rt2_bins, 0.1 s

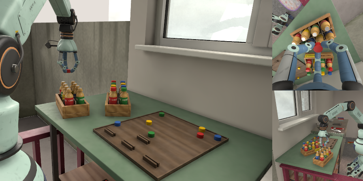R 403 455 201, 0 0 -100, 96 29 0, 20, tips 0 -17 146, 16 9 146, -16 10 146. Base. Camera -105 -475 382, 71 65 -26, 68 -73 6

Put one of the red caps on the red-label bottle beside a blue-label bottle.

0 128 138 120 129 128 123 246 128 128 128 128 128 128 128 128 128 128 128 128
